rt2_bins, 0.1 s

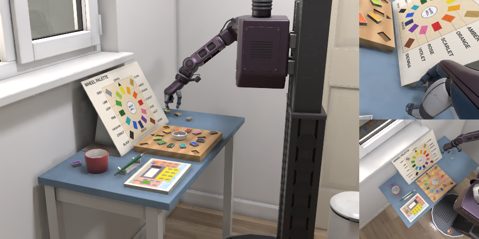R 415 -357 64, 0 0 -100, 79 61 0, 19, tips 12 17 104, 13 62 105, 5 36 62, -8 33 56, -18 33 50. Base. Camera 56 1474 623, 17 -93 -31, -98 -17 -1

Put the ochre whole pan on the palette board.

0 126 112 124 128 128 136 193 128 128 128 128 128 128 128 128 128 128 128 128 128 128 128 128 128 128
